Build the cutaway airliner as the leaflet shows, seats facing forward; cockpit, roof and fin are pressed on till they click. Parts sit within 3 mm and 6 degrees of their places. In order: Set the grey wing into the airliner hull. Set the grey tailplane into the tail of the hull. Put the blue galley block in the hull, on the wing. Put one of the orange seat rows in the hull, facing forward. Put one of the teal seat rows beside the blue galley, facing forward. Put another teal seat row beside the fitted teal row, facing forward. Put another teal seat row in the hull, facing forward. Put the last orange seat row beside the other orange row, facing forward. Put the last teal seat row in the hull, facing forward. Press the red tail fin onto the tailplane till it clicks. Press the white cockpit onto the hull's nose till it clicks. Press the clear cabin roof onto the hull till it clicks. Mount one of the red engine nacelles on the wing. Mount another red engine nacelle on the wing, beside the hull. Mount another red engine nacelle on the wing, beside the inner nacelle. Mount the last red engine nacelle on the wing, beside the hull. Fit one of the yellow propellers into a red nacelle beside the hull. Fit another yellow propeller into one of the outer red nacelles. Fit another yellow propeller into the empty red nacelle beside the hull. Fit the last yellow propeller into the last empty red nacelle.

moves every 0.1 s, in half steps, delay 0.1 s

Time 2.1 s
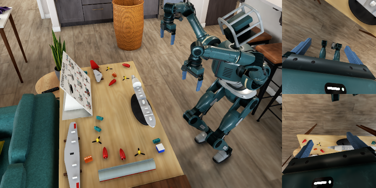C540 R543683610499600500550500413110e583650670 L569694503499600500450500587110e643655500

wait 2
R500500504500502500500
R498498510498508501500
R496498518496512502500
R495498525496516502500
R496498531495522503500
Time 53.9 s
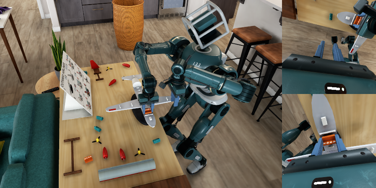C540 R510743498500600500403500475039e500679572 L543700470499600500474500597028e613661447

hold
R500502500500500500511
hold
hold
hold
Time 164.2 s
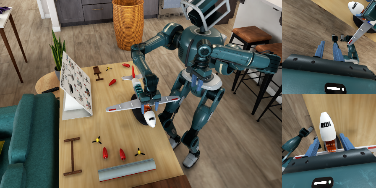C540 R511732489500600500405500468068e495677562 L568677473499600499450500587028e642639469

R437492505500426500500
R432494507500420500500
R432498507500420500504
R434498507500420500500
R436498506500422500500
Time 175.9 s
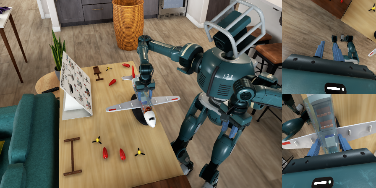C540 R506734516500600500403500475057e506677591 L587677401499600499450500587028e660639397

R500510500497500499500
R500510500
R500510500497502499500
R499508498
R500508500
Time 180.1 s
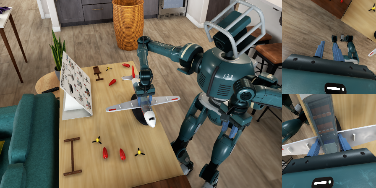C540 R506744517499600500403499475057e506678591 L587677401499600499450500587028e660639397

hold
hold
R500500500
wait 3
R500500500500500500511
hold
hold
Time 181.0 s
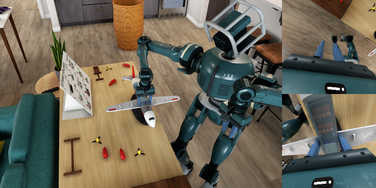C540 R506744517499600500403499475062e506678591 L587677401499600499450500587028e660639397

hold
R500484500
R500442500
R496416493
R486432478
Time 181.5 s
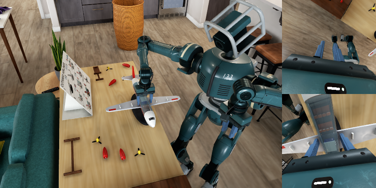C540 R506739517499600500403499475068e506678591 L587677401499600499450500587028e660639397

R473462455500502500500
R459486431
R449500413500502500473
R444512407500502500500
R445524409500502500500e465506408
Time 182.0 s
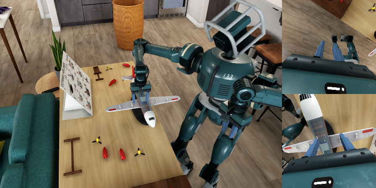C540 R498729503499600500403499476068e498678578 L587677401499600499450500587028e660639397

R446534411500502500500
R448542414500502500500
R453556421
R459566433498502501500
R468568451
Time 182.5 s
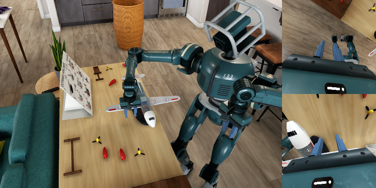C540 R484738481500600501402501478041e491681555 L587677401499600499450500587028e660639397

R478562471
R490550485
R496534496
hold
R500504500
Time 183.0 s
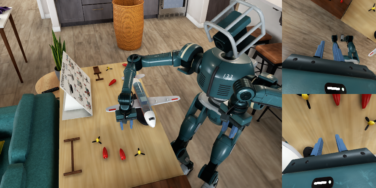C540 R480752473500600500402500479041e491687547 L587677401499600499450500587028e660639397

hold
hold
B503500500
B513501500
B529502500
B545502501
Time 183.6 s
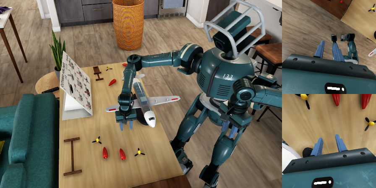C540 R479752473499600500402499479041e490687546 L586677400498600499450500587028e659639395

B553502501
B552502500
B542502500
B528502500
R501498502
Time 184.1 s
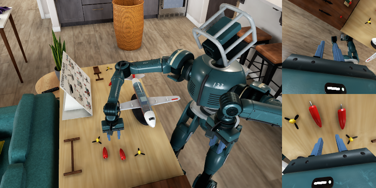C540 R462753454500600500402500479041e474687528 L569677381499600499450500587028e643639378

hold
hold
hold
hold
hold
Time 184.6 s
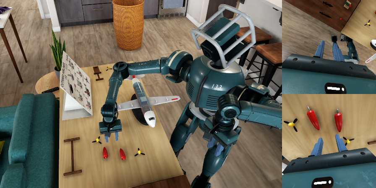C540 R461752452500600500402500478041e472687526 L568677380499600499450500587028e641639376

hold
R488508486
R477518471
R468528458
R463532454
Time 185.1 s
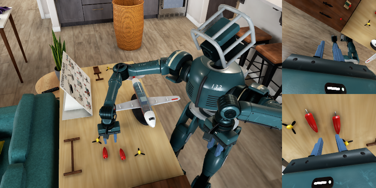C540 R458754449500600500402500478041e472688522 L568677380499600499450500587028e641639376

R469526462
R478516475
R489506488
R495502494
hold
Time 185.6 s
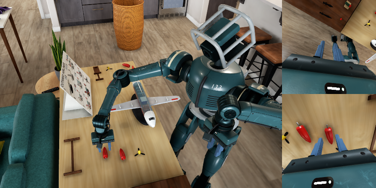C540 R452760441500600500402500478041e474691512 L568677380499600499450500587028e641639375

R499500498
hold
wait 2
R500510500
R500522500
R500530500
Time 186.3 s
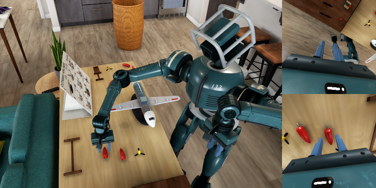C540 R451760441499600500402499478041e474691511 L568677380499600499450500587028e641639375

R500532500
R501530502
R500524500
R500516500
R500510500
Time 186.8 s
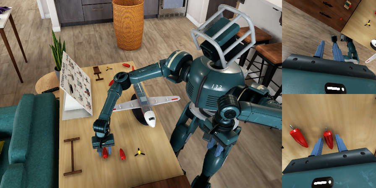C540 R451768441499600500402499478041e475694510 L568677380499600499450500587028e641639375

hold
hold
R500500500500500500474
hold
hold
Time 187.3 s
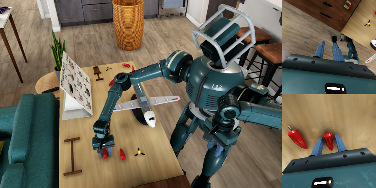C540 R451769441499600500402499478035e475695510 L568677380499600499450500587028e641639375

hold
hold
hold
R503486510
R507470523
R512456546
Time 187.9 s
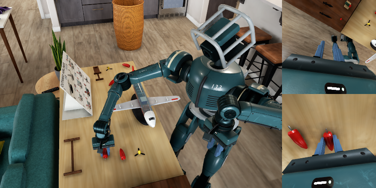C540 R451769441499600500402499478026e475695511 L568677379499600499450500587028e641639375

R517452565
R520448580499498498500
R523446585
R523446589501498497500
R524448591
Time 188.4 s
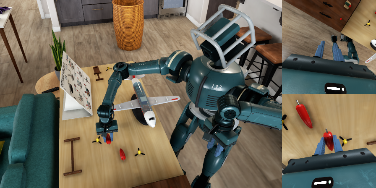C540 R456756458500600499403499478026e473688531 L568677380499600499450500587028e641639375

R524452591502498499500
R525454590
R526456595502498499500
R526460595501496497500
R526464595
